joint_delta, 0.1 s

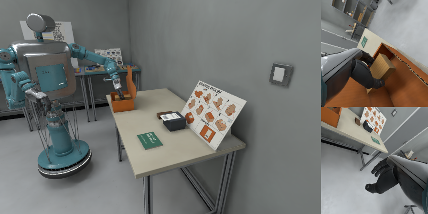R joints 15 5 0 133 -164 99 173, 443 -201 914, 8 3 -100, 95 30 8, 38, tips 15 20 125, 21 73 125, 4 73 125. L joints 54 56 -57 103 45 -55 7, 558 303 879, 17 25 -95, -84 55 0, 54, tips 15 -13 124, 22 -82 126, 4 -82 126. Torso joints 299. Base. Camera 1615 -561 1366, -56 73 -40, 79 61 1

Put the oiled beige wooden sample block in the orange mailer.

R500500500500500500500501t500500500i500500500m500501501 L461478489458459551504485t502475495i499517498m500510498 B500500500
